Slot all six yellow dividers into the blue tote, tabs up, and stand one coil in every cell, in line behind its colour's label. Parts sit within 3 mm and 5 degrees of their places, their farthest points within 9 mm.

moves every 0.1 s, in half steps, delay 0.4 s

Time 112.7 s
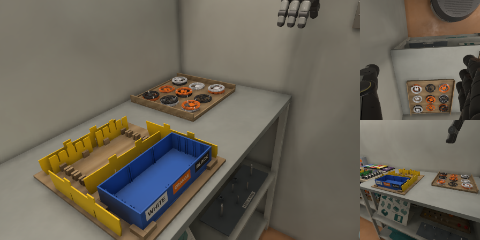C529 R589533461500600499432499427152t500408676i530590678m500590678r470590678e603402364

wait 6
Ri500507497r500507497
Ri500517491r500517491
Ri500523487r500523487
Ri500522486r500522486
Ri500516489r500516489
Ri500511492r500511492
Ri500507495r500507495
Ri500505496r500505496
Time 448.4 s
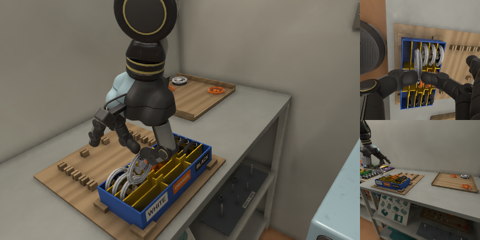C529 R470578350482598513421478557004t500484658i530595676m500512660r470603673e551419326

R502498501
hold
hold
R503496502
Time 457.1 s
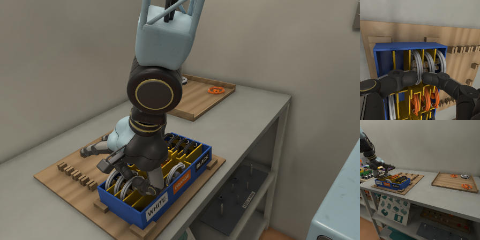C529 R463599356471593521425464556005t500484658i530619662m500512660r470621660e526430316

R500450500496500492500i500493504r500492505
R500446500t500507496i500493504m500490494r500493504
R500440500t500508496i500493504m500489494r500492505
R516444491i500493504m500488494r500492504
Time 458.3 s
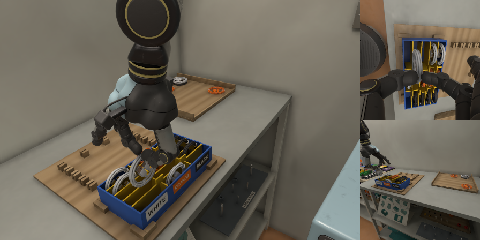C529 R475580348482597514422477558004t500485658i530596676m500512661r470597676e552418321

R492506504497500498500
R488512506495500497500
R487520508495500497500
R492524504
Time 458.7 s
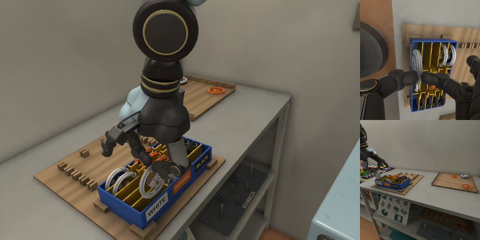C529 R477582346482597514422477558004t500485658i530595676m500512661r470596676e552418321

R497532501498500499500
R500542500
R499548502
R500546500
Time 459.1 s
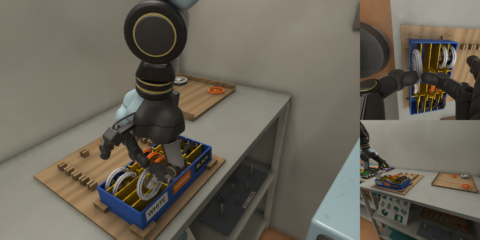C529 R474585347484598511422480559004t500485658i530595676m500512661r470596676e547420323

R500538500
R500532500
R502522501
R502512501
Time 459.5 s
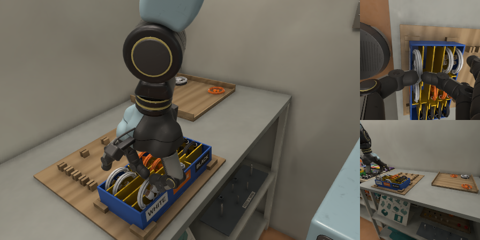C529 R474593347485598511421481559004t500485658i530595676m500512661r470596676e537424324

R500504500
R500504500
hold
hold
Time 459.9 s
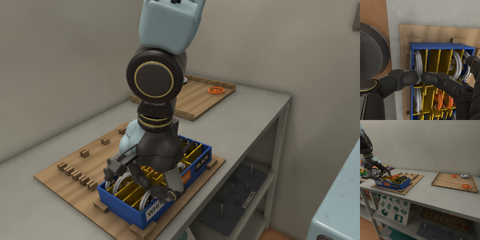C529 R474599347484598511421481559004t500485658i530595676m500512661r470596676e533426325

Rt500504498m500494497
Rt500500499m500499500
Rt500499500m500501500
hold
Rt500498500m500502500
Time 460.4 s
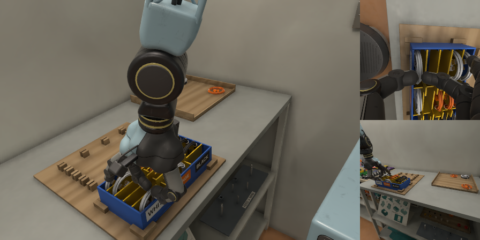C529 R474599347484598511421481559004t500485658i530595676m500513660r470596676e532426325

hold
R500498500
R500492500
R499478502i500507497m500501500r500507497
R498460503502500501500i500518490r500517491
R479452517503500502500t500498500i500520488m500503500r500518489
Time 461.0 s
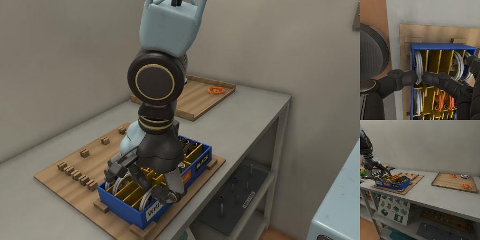C529 R474599347484598511421481559008t500483658i530595676m500514660r470596676e532426325

R449456538505498506500i500518488r500515490
R427476556507498507500i500513490r500511491
R423500561507500507500i500509493r500511491
R442512545507500507500
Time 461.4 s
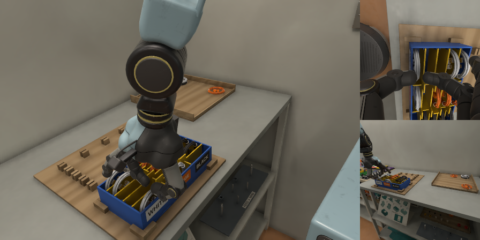C529 R474594348484598511421480559009t500483658i530606670m500515660r470606671e538423324

R471510524i500503497r500505496
hold
Rr500501499
hold
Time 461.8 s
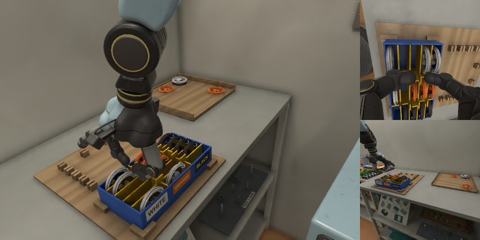C529 R460590358479597515422474557013t500481658i530623659m500517660r470621660e532426326

R501498498
R519486487
R537476472
R554478457
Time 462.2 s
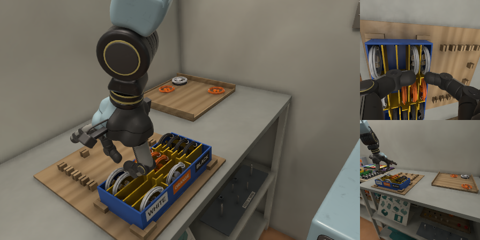C529 R458591360478596517422472557013t500481658i530624657m500517660r470624657e532427326

R559492453
R557512457498502499500
R548522463
R530518477
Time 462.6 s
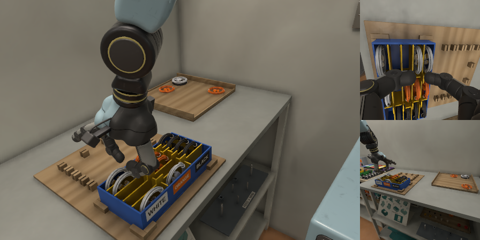C529 R463588356477596517423472557013t500481658i530624657m500517660r470624657e538423322

hold
hold
hold
R501506498502500501500
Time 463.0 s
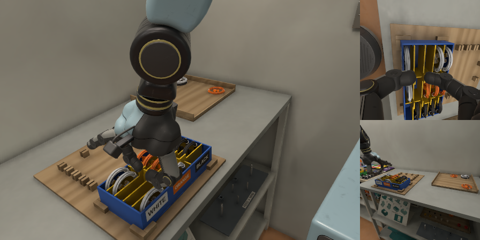C529 R473590348478596516423472557013t500481658i530624657m500517660r470624657e541422317

R502514497504500505500
R503526495505498506500
R505534496505498506500
R504532498504500505500
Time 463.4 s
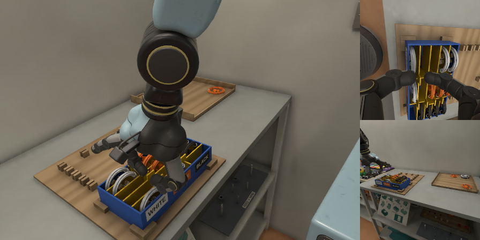C529 R474590348478596516423472558013t500481658i530624657m500517660r470624657e541422317

R503526499502500504500
R502518501
R502512501
R500506500
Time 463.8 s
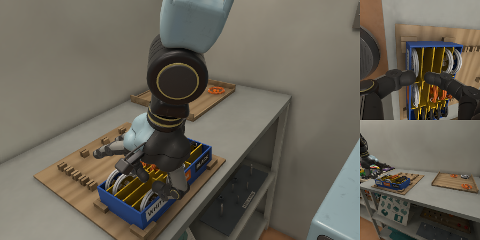C529 R474596347474595519424467556013t500481658i530624657m500517660r470624657e535426310

hold
hold
hold
Rt500503500m500496500
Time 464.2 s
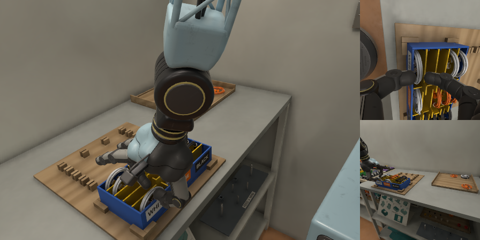C529 R475599347473594520424466556013t500481658i530624657m500517660r470624657e531427309

Rt500505500m500495500
Rm500495500
Rt500504500m500495500
Rt500500499i500500501m500497498
Rt500501498i500498502m500494496r500496504
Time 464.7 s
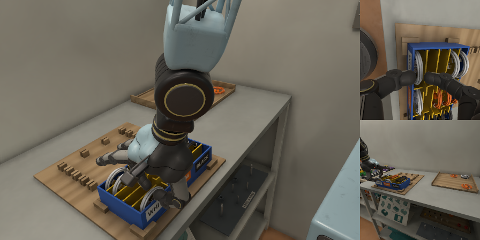C529 R475599347473594520424466556009t500483658i530624657m500515660r470624657e531427309

R500500500i500495504r500495505
R499496502498500499500t500504498i500493506m500495498r500493506
R499492502496500495500i500493506r500495504
R497488505494502491500i500494505m500495498
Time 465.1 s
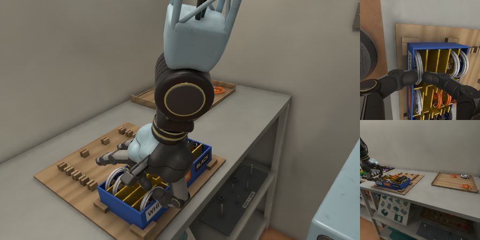C529 R475599347473594520424466556006t500484658i530625657m500513660r470624657e531427309

R495480504492502490500t500504498i500492506m500494497r500495503
R495472504492500490500m500493497r500494504
R498462503494500491500t500505497i500494504m500492496r500492505
R499456502496500495500i500494504m500491496r500492505
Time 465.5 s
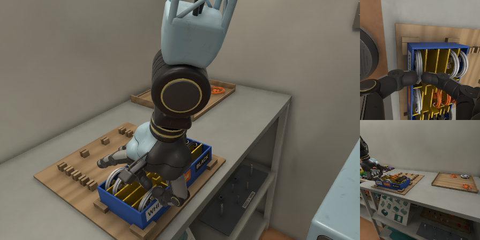C529 R475598347476595518423470557004t500484658i530617664m500512660r470617663e533426314

R500450500t500506497i500494504m500490495r500492505
R503446499t500507497i500494504r500492505
R494440505t500508496i500495503m500489494r500492504
R479436517i500496502m500488494r500493504
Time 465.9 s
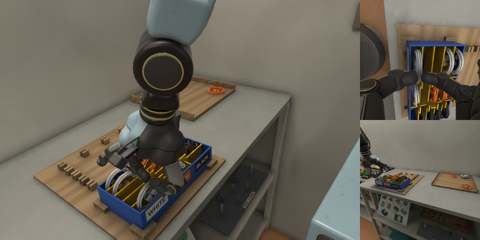C529 R474591348481597514422476558004t500484658i530609669m500512660r470609668e540422321

R465460526r500494503
R457508534i500497502r500496502
R463534528i500496502m500488493r500497501
R477526516
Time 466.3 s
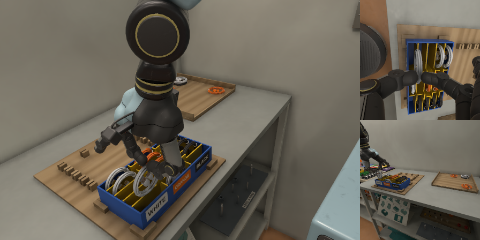C529 R472579349481597514422476558004t500485658i530603673m500512660r470600674e551418322

hold
hold
Ri500498500r500499501
hold
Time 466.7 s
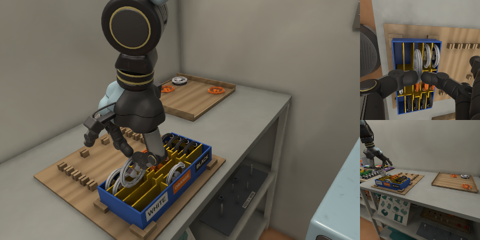C529 R465582354482597514422477558004t500485658i530599675m500512661r470595676e544421325

Ri500497501
R498502503498500499500
R490506508496500495500
R488512511495500494500
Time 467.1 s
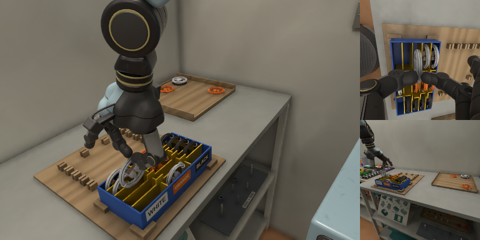C529 R465582354482597514422477558004t500485658i530596676m500512661r470595676e544421325

R490520508495498494500
R494528505
R499538502
R502546501
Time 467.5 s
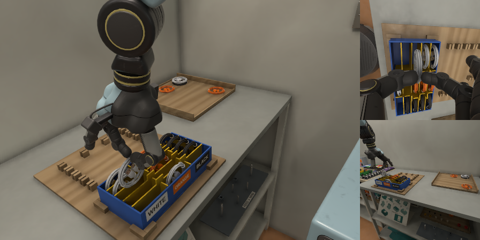C529 R464583355484598512421480559004t500485658i530594676m500512661r470594677e541422327

R500548500
R500544500
R500538500
R501526498
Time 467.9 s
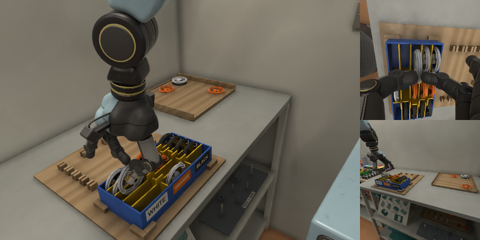C529 R463590356486598510421482558004t500485658i530594676m500512661r470594677e534425329

R500516500
R500508500
hold
hold
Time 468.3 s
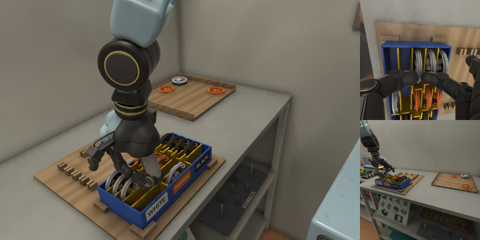C529 R463598356485598510421482558004t500485658i530594676m500512661r470594677e527429330

Rt500504498m500494497
Rt500500501m500499500
Rt500499500m500501500
hold
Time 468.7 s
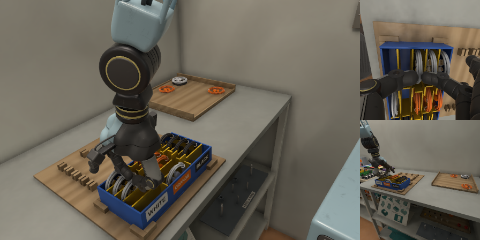C529 R463599356485598510421482558004t500485658i530594676m500512660r470594677e527429330

Rt500498500m500502500
Rt500498500
R500498500t500498500
R500494500m500501501
R500484500i500506497m500501500r500506497
R503470499t500501500i500516491r500517491
R518460505502500501500t500499500i500517491m500503500r500517491
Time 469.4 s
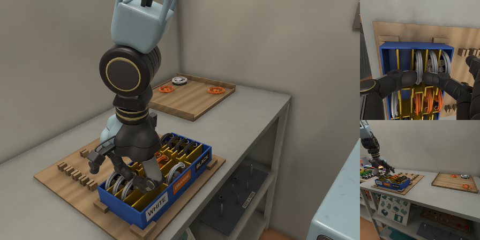C529 R463599356485598510421482558008t500483658i530594676m500514660r470594677e527430330

R545456519504502505500i500516490r500516490
R572464530505502506500i500514490m500502500r500513491
R586476538505500506500t500499500i500513490r500510492
R587494536504500505500r500509492
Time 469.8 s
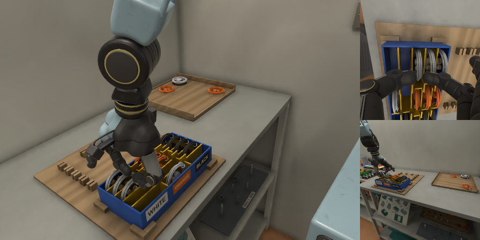C529 R464594356485598511421481558010t500482658i530607670m500515660r470608670e532427329

R581512534505500506500r500506495
R561516525i500502498
R531510512
hold
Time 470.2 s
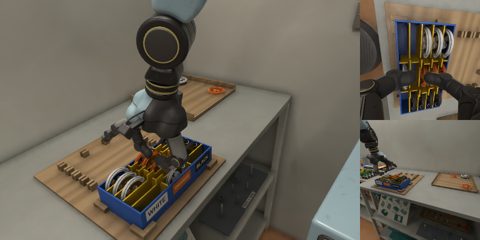C529 R480589363480597514422476558012t500481658i530622659m500517661r470621660e545421330

hold
hold
R499508502502500501500
R497516501503500502500
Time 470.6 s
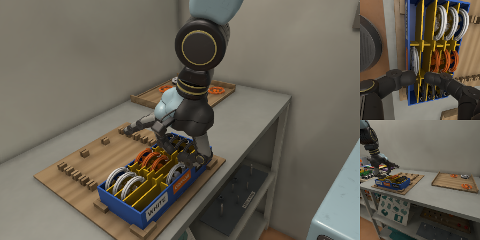C529 R488591366478596516423473557013t500481658i530624657m500517661r470625657e548420331

R498526499504502505500
R498530499504502505500
R500528500
R497524501502500501500
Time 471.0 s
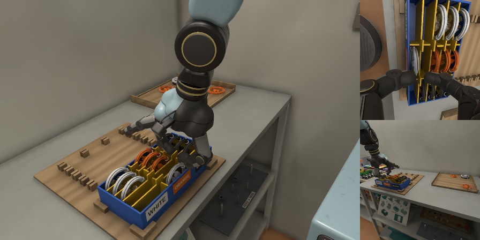C529 R487593366478596517423472557013t500481658i530624657m500517661r470625657e545421330

R500516500502500501500
R500512500
hold
hold
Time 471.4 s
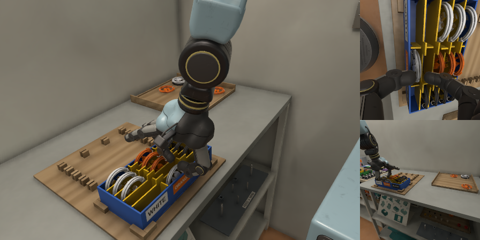C529 R487598366476595519424469557013t500481658i530624657m500517661r470625657e538424329

hold
hold
Rt500503500m500496500
Rt500505500m500494500
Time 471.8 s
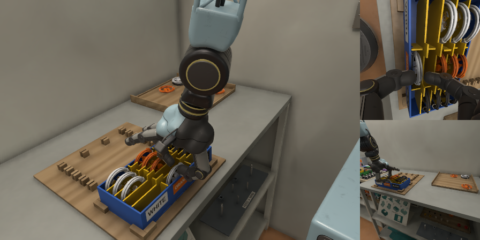C529 R487600366475595519424469557013t500481658i530624657m500517661r470625657e535425329

hold
Rt500504500m500494499
Rt500501499i500499501m500495497r500499501
Rt500504497i500495505m500491494r500496504
Rt500506495i500493506m500487492r500492507
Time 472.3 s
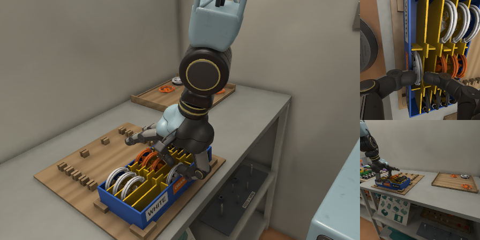C529 R487600366475595519424469557007t500484658i530624657m500514661r470625657e536425329

Ri500493506m500490494r500491507
R502500501t500508496i500492506m500489495r500492506
R502498501498500499500t500508495i500492506r500492506
R502492501498500496500i500492506r500492505
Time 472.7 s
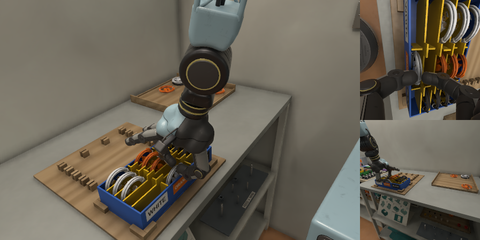C529 R487599366475595519424469557005t500484658i530621660m500512659r470621660e536425329

R502488501495498494500i500492505r500492505
R501480498493498493500i500492505r500493504
R502472501493498493500i500493504r500492504
R502464501i500493504r500493504
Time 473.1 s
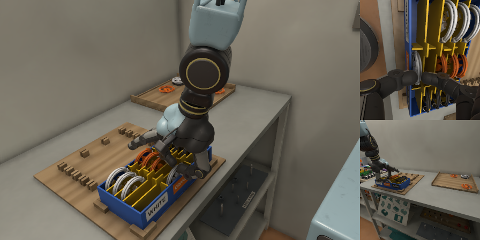C529 R487599366477595518424470558005t500484659i530612667m500512660r470611668e537424330

R503458499498500496500i500494503r500493503
R500450500i500495502r500494503
R500446500498500499500
R493442493i500496502m500490495r500497501
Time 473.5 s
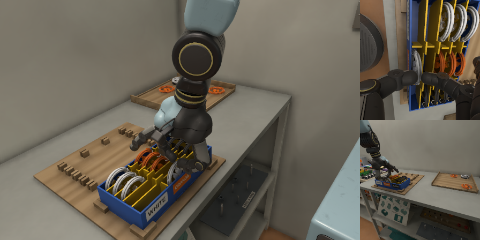C529 R488594366481597514422476557005t500484659i530603673m500512660r470601673e544421334

R483440483
R460450463
R439472441
R430504432e459512489
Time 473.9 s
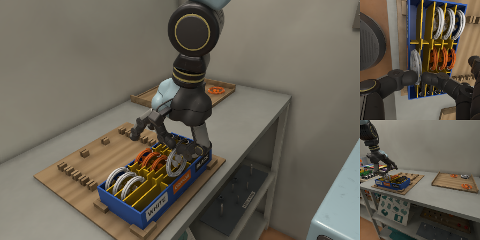C529 R487583366482597513422477558005t500484659i530598675m500512660r470596676e556417331

R434530437
R456538458
R479524478
hold
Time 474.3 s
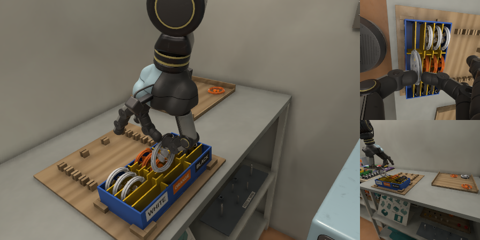C529 R477577355482597514422477558005t500484659i530595676m500512660r470594676e557417327

hold
hold
R495502507502500504500
R490506510504500508500
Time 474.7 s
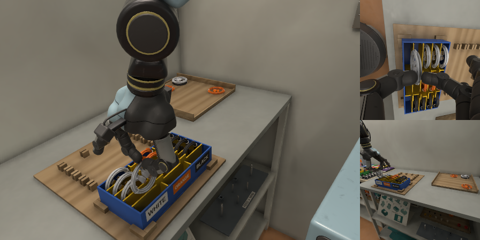C529 R471582350482597514422477558005t500484659i530595676m500512660r470594676e548420326

R488512511506500509500
R489518509506500509500
R494530505
R499540502t500508494i500499500m500491496
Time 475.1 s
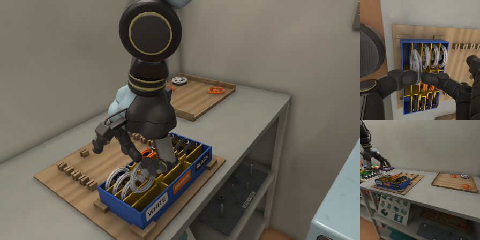C529 R470583351479597515422475557005t500484659i530595676m500512660r470594676e548420326

R499548502
R500550500
R502546501
R500536500
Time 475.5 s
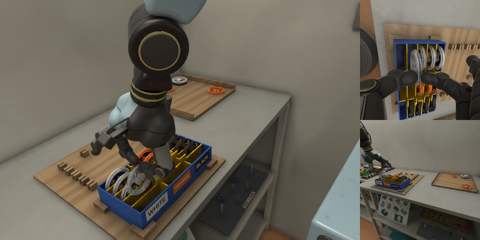C529 R468588352476595517423470557005t500484659i530595676m500512660r470594676e541422323

R500524500
R500514500
Rt500507497m500488494
hold
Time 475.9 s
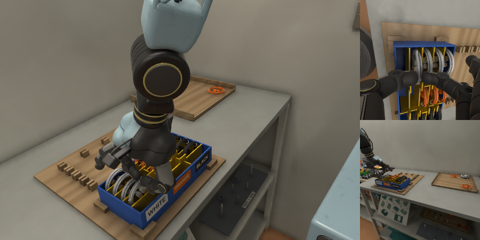C529 R468597352476595517423470557004t500485657i530594676m500512661r470594676e532427321

hold
Rt500504498m500490495
R502504501t500501499m500496498
Rt500499500m500500499
Rm500501500
